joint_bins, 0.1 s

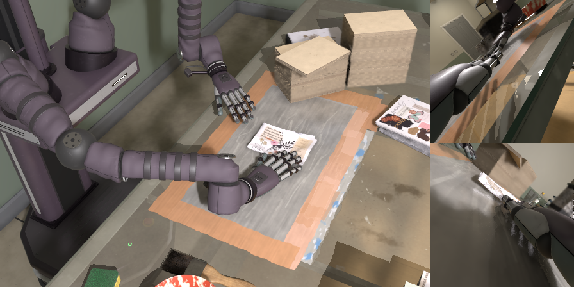R joints 26 101 81 49 -52 53 -75, 752 8 735, 9 41 -91, 19 89 42, 33, tips 61 118 83, 27 160 109, 4 172 115, -18 162 110, -42 136 97. L joints 1 49 -27 135 -53 -65 -7, 517 219 763, 31 -23 -92, -73 57 -39, 32, tips 61 -118 83, 27 -160 110, 5 -171 116, -19 -162 111, -41 -136 96. Torso joints 529. Camera 1140 -850 1748, -40 63 -66, 87 49 -6

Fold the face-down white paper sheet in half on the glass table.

128 128 128 128 128 128 128 70 128 128 128 128 128 128 128 128 128 128 128 128 128 128 128 128 128 128 128 128 128 128 70 128 128 128 128 128 128 128 128 128 128 128 128 128 128 128 128
